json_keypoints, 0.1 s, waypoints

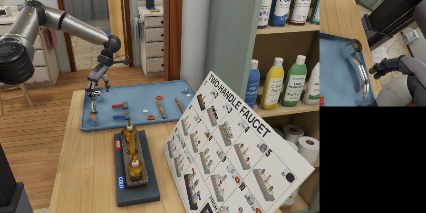R 240 -387 966, -1 0 -100, -60 80 1, 62, tips 12 2 105, 20 77 106, 5 77 105, -9 34 56. Base. Camera -715 -450 1438, 85 -16 -50, -19 -98 -1
{"arm": {"points": [241.7, -386.4, 1085.8, 265.1, -419.1, 965.6, 215.8, -354.0, 966.1], "thumb": [12.2, 2.5, 104.8], "index": [19.8, 76.6, 105.5], "middle": [5.3, 76.9, 105.2], "ring": [-8.6, 33.9, 55.9]}, "base": [0.0, 0.0, 0.000]}

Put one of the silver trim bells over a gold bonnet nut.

{"arm": {"points": [314.9, -372.1, 1069.0, 339.9, -403.6, 948.8, 288.8, -340.3, 949.2], "thumb": [12.3, 2.3, 104.8], "index": [19.8, 76.8, 105.5], "middle": [5.3, 77.1, 105.3], "ring": [-8.6, 34.0, 55.4]}, "base": [-0.1, 0.1, 0.000]}
